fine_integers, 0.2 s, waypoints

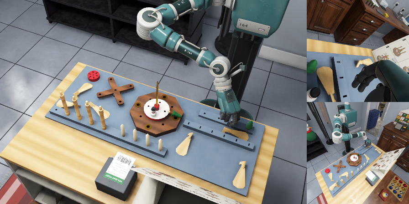R 463 42 916, 4 -2 -100, 65 76 1, 30, tips 15 25 124, 24 69 125, 7 69 125, -10 41 66, -21 40 59. Base. Camera 1282 65 1948, -58 -25 -78, -40 92 1
46269,4188,91604,10814,29058,-134,2960,1460,2462,12412,2389,6910,12532,656,6935,12537,-968,4067,6558,-2106,3954,5938,0,0,0

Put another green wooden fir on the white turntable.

41632,12240,90454,13004,28252,-64,3015,1458,2473,12413,2388,6916,12530,655,6941,12534,-969,4063,6527,-2081,3958,5944,-25,-12,1
